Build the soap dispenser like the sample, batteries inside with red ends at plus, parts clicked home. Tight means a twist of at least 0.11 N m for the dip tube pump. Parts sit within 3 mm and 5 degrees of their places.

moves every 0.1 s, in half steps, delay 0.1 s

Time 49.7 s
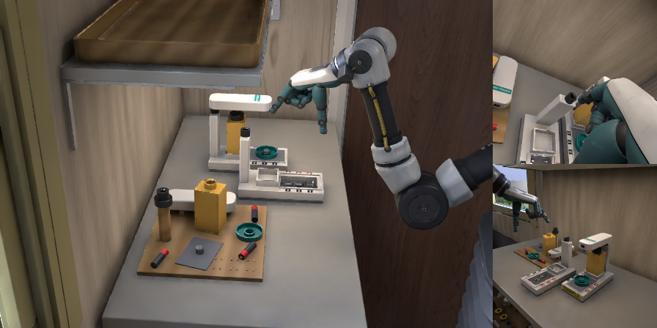C527 R525622532483598510411480541072t515488623i515606624m506544575r490540566l478539560e583647489

B499564504
B499561504
B499557503
B499553503
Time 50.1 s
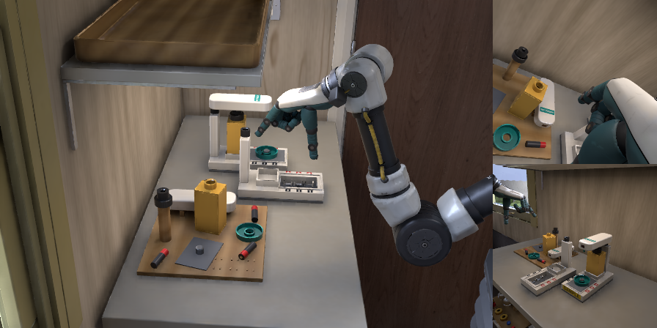C527 R517622504482598510411480540072t515488623i515606624m506544575r490540566l478539560e576647462

B499548503
B499543503
B500536502
B500530502
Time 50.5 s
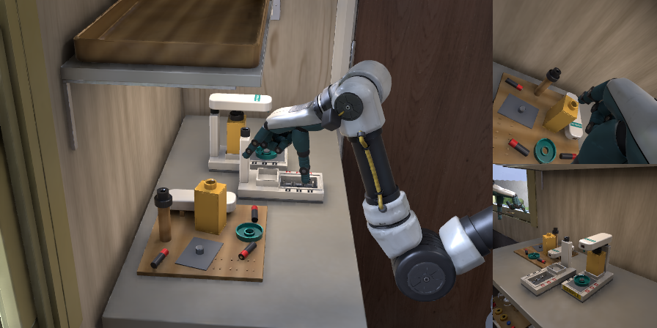C527 R512622485482598510411480540072t515488623i515606624m506544575r490540566l478539560e572647447

B500524501
B500518501
B500511500
hold
